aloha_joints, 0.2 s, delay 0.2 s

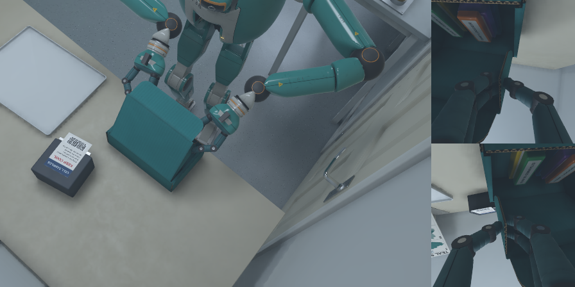R joints 103 38 -98 111 25 -79 30, 573 -15 996, 89 5 -46, 1 99 13, 0, tips 0 -7 144, 12 6 146, -12 7 146. L joints 77 76 -77 114 21 -34 -4, 607 204 999, 83 -32 -46, 29 95 -13, 0, tips 0 7 144, 12 -7 146, -12 -7 146. Torso joints 474. Base. Camera 1045 324 1963, -44 -7 -89, -47 87 17
[1.342, 1.329, -1.343, 1.995, 0.373, -0.600, -0.068, 0.00, 0.000, 0.007, 0.144, 0.012, -0.007, 0.146, -0.012, -0.007, 0.146, 1.802, 0.667, -1.703, 1.944, 0.430, -1.387, 0.522, 0.00, 0.000, -0.007, 0.144, 0.012, 0.006, 0.146, -0.012, 0.007, 0.146, 0.474, 0.000, 0.000, 0.000]

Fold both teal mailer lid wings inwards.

[0.852, 1.224, -1.035, 1.975, -0.435, -0.556, 0.220, 0.00, 0.000, -0.011, 0.135, 0.012, 0.012, 0.136, -0.012, 0.010, 0.137, 1.695, 0.535, -1.893, 1.933, 0.005, -1.622, 0.623, 0.00, 0.000, 0.010, 0.135, 0.012, -0.014, 0.135, -0.012, -0.008, 0.140, 0.473, 0.000, 0.000, 0.000]
